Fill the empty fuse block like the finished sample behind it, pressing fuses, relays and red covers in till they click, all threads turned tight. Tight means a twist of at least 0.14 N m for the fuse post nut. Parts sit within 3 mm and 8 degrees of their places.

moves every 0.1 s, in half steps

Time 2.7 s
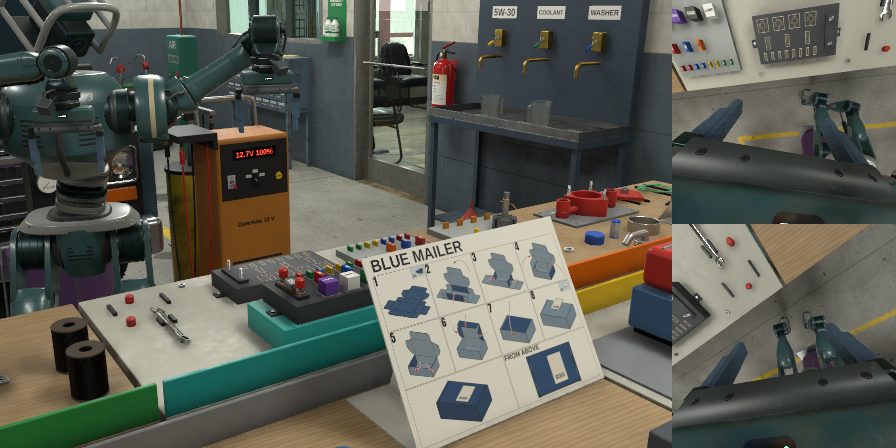C516 R368574598500600501403500478110e294530599 L465561645500600500403500477110e455518718

hold
B501501501
B502504503
B504508505
B505513508
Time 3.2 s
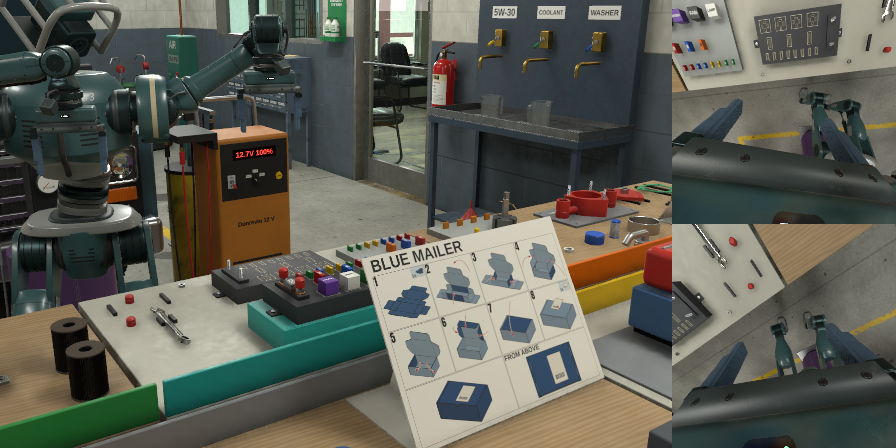C516 R370574598500600501403501477110e297530598 L467561645500600500403500476110e456518719

B507517511
B509520513
B511523516
B512527518
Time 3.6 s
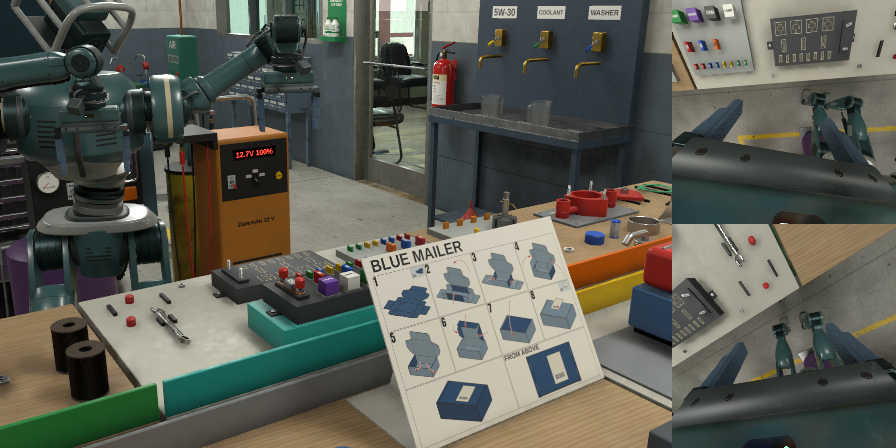C516 R383574598500600501404501473110e310530596 L478561649500600500404500472110e464518722

B514530520
B515532521
B515534522
B516536524
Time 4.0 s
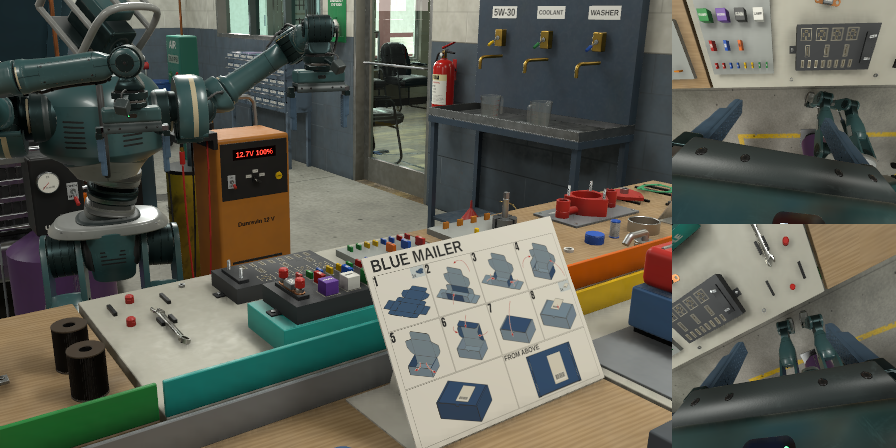C516 R401574598500600501405500468110e331530592 L494561654500600500406500467110e477518727

B517538525
B517538526
B517539526
B517539526
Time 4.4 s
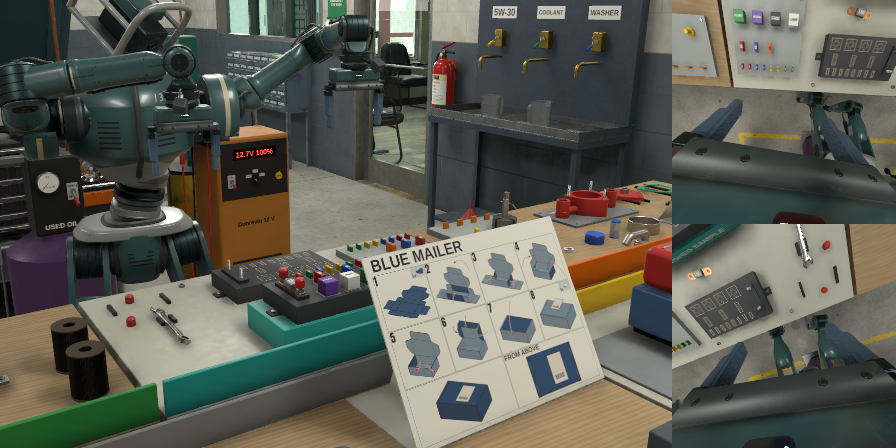C516 R429574601500600501408500460110e357530589 L516561665500600500409500459110e492518735

B517539526
B517538525
B517537524
B516535523
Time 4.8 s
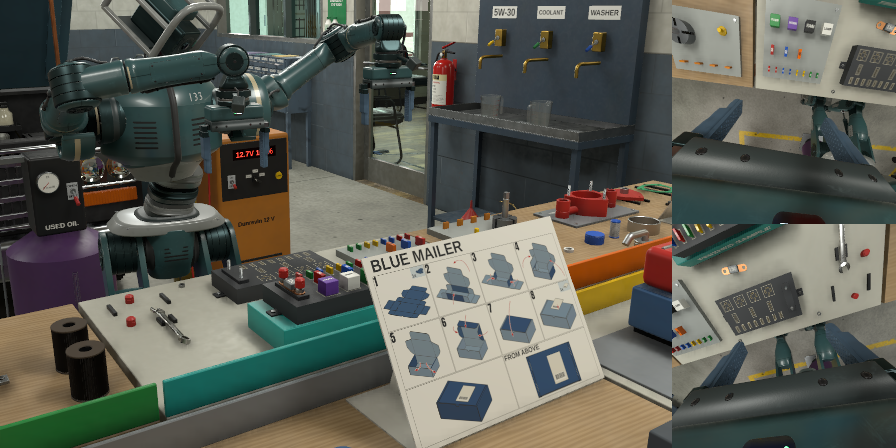C516 R454574605500600501412500453110e383530588 L536561676500600500412500452110e506518744

B514532522
B513530520
B512527518
B511524516
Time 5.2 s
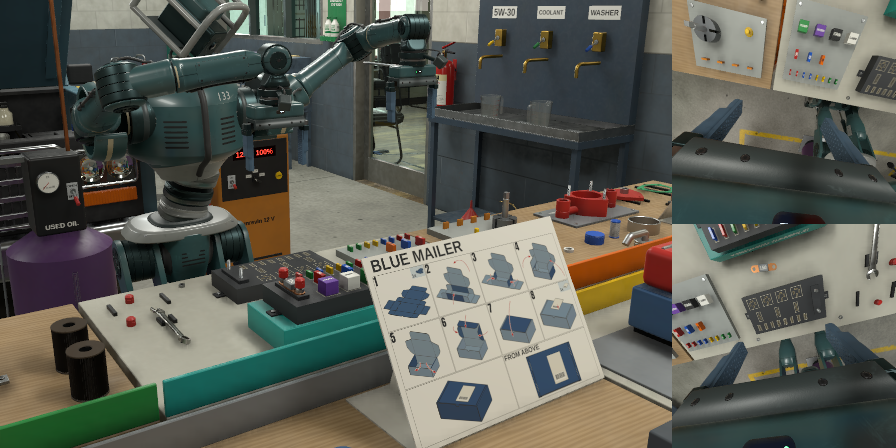C516 R473574611500600501415500448110e403530588 L551561686500600500415500447110e517518752

B510521514
B508517511
B506513509
B504509506
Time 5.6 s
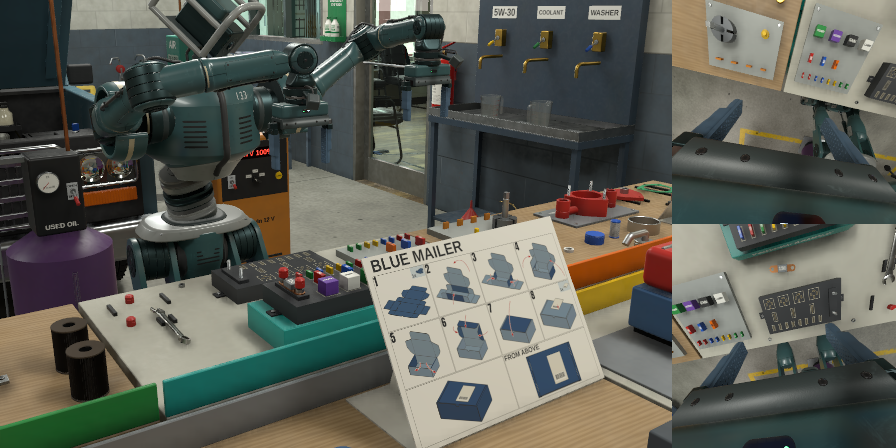C516 R485574614500600501417500445110e415530589 L560561692500600500417500444110e523518757

B503505504
hold
hold
hold
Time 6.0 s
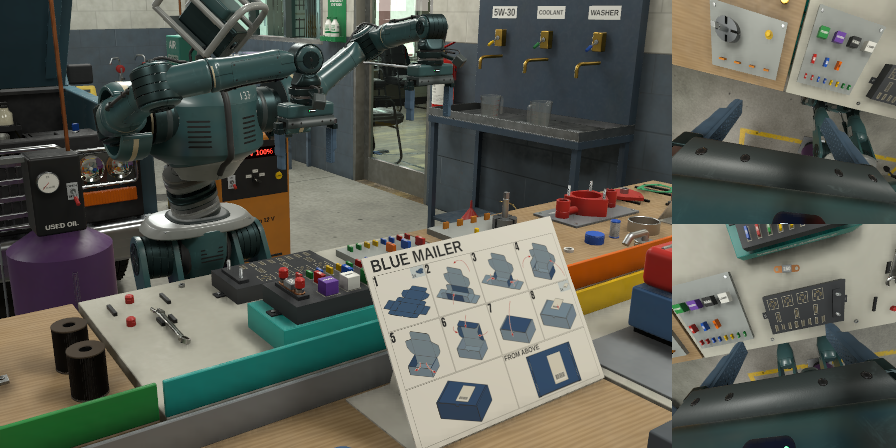C516 R486574614500600501417500444110e417530589 L561561693500600500418500443110e524518758

hold
hold
hold
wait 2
L501504504500498500500
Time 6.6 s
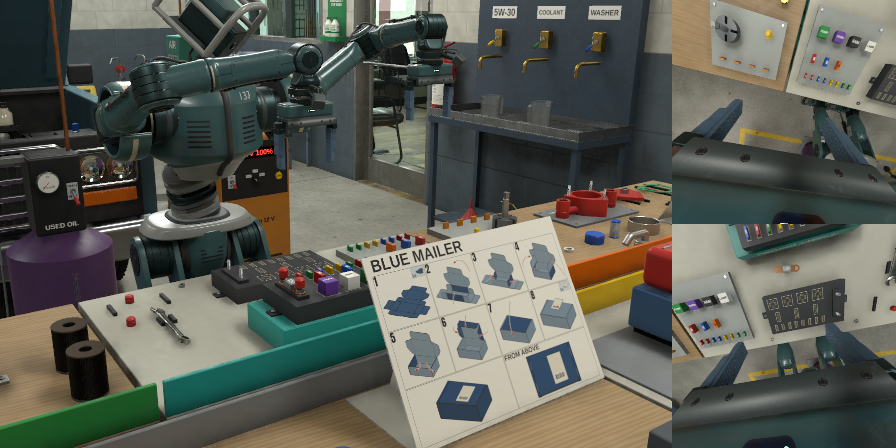C516 R486574614500600501417500444110e417530589 L561561693500600500418500443110e524518758

L502514510500496500500
L505524515498494502500
L506534519499490504500e504530520
L502544520499488504500e507538521
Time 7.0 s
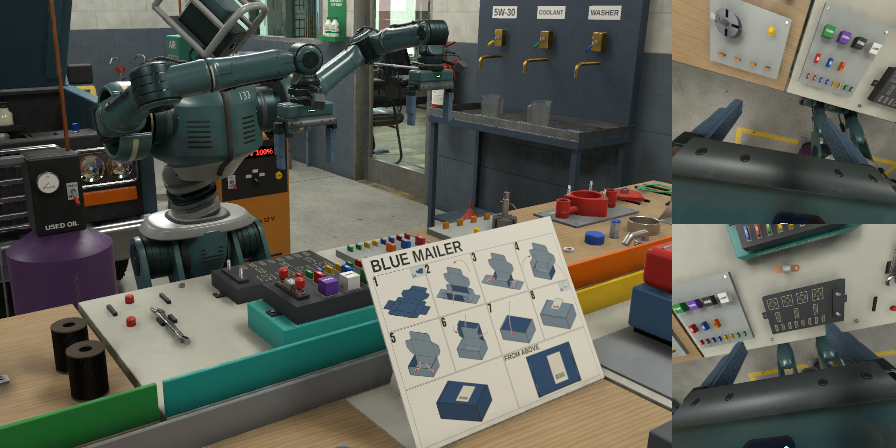C516 R486574614500600501417501444110e417530589 L562565695499600500420499440110e525521761

L500554518499488504500e507546523
L497562515499490506500e511554522
L494570508499490506500e514560517
L489574496499492506500e517562511
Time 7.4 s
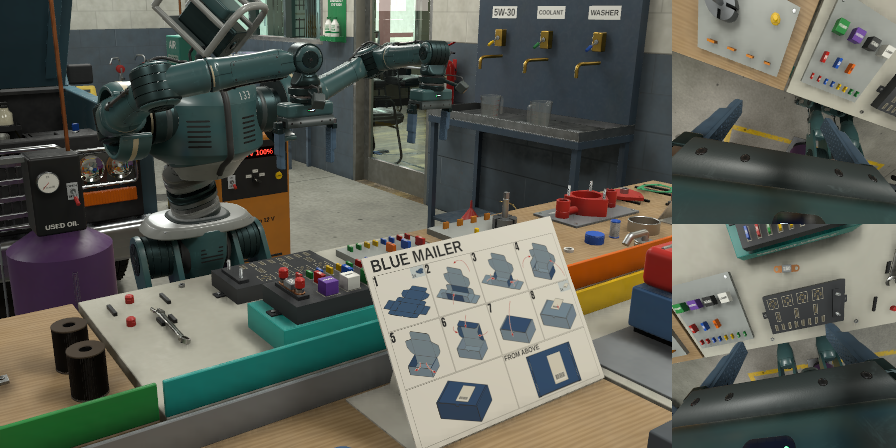C516 R486574614500600501417501444110e417530589 L561577699495600498425495434110e527533765

L482576485499496506500e519564504
L478572474499500504500e523564495
L474568465500502502500e526560486
L470562456500504502500e528552477
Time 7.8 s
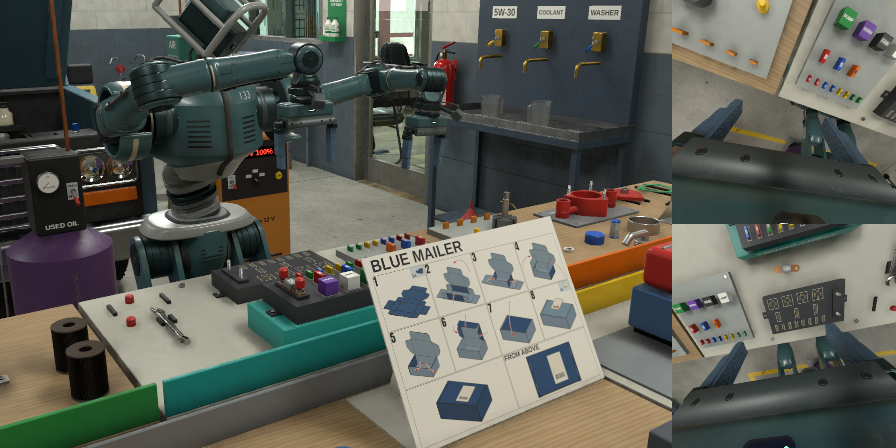C516 R486574614500600501417501444110e417530589 L556595694491600498427492432110e532546764

L467554452500508500500e529548473
L466544450501510496500e528538469
L469536452501512494500e527528465
L470528456501512494500
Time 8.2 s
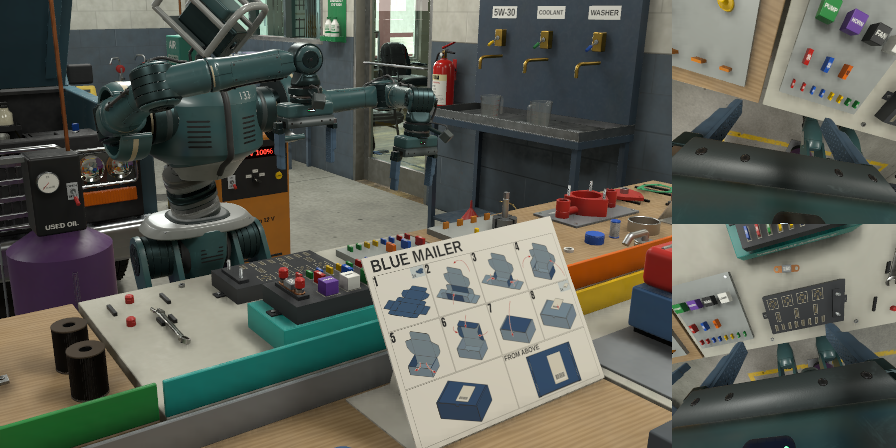C516 R486574614500600501417500444110e417530589 L549605684493600499422494438110e538554757

L472522459501510494500
L476516464501508494500e518514469
Re500498500 L482510473501508494500e513502475
L487506480501506494500e510500481
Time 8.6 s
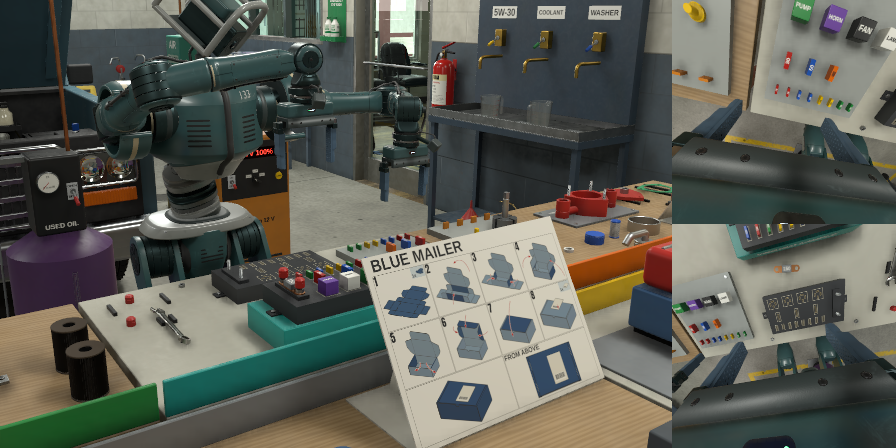C516 R486574614500600501417500444110e417530589 L545609676497600500418498442110e542557751

L493502487499504496500e508500488
L497504495e505500495
hold
L500500500
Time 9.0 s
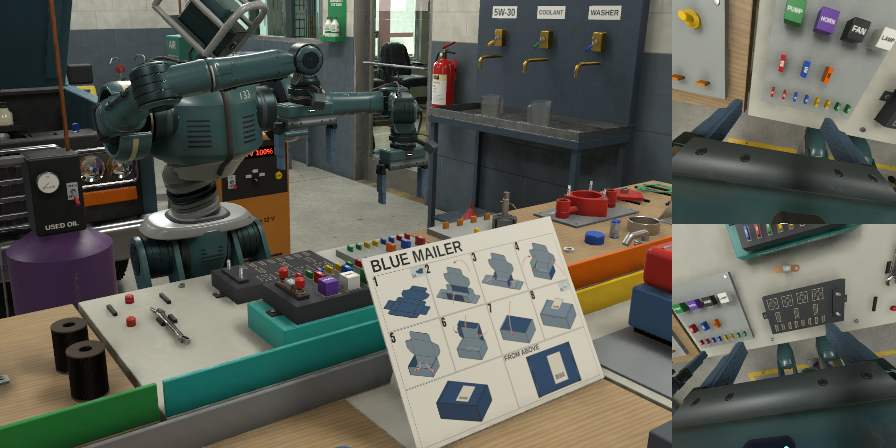C516 R486574614500600501417500444110e417530589 L543609674500600500417500445110e542557749

hold
hold
R479500490 L498518500500500500460
R455500481 L498540500500500498460
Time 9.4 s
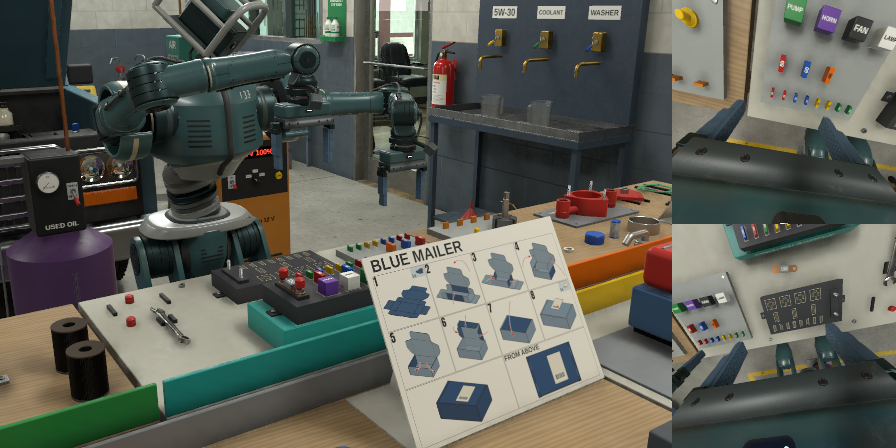C516 R483574613500600501417500444110e416530588 L543612674500600500417500445099e542558749

R430498471 L498562500500500498460
R414498464 L500572500500500500460
R407498459 L500566500500500500460
R403496460 L500550500500500500460
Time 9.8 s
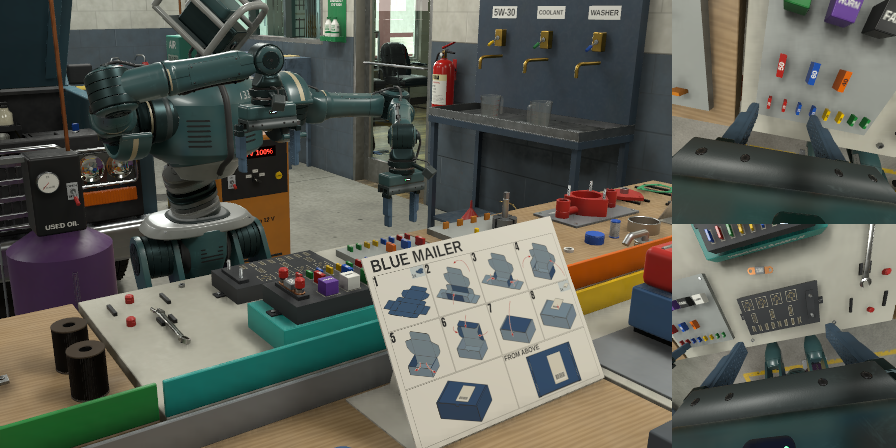C516 R465574605501600501417501444110e399532580 L543626674500600500417500445063e543560749

R405496462 L500526498500500500460
R405496462500502502500e402508485 L500508500500500500460
R405496460e398508492 L502500500500500498464
R405494460
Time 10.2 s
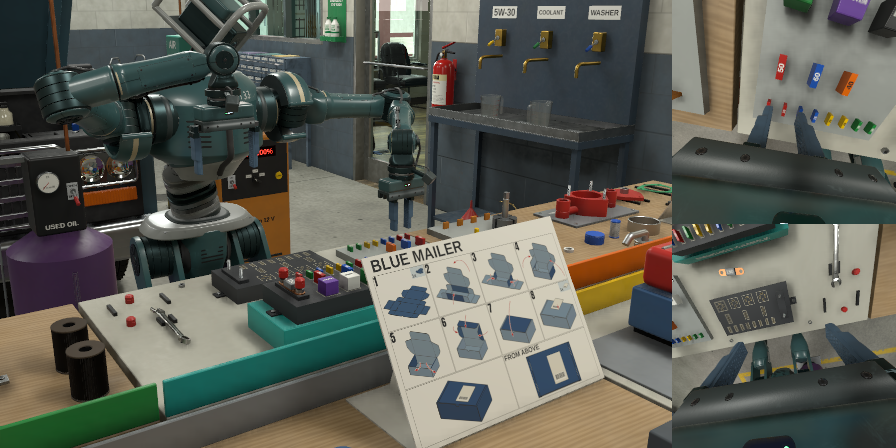C516 R444573597500600501416501445110e377534577 L543628674501600500417501445027e543560748

R405496460 L500498500500500500500
R407496461
R405496460
R407496459
